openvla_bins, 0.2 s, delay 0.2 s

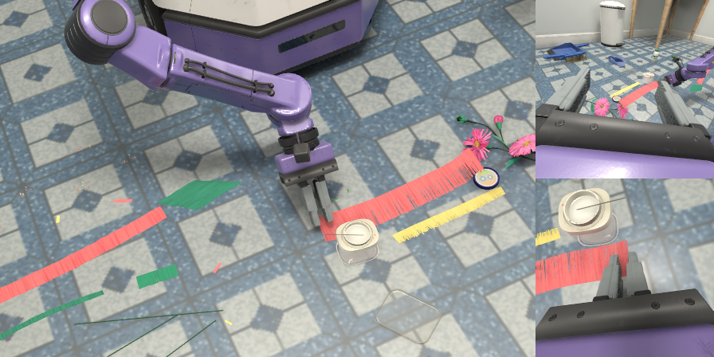R 92 65 1470, 28 94 18, -95 30 -12, 13. L 436 -383 1436, -31 82 -48, -93 -15 33, 94. Camera 1244, -9 -59 -80

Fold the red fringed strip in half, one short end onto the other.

128 128 128 127 129 127 18 128 128 128 128 128 128 255
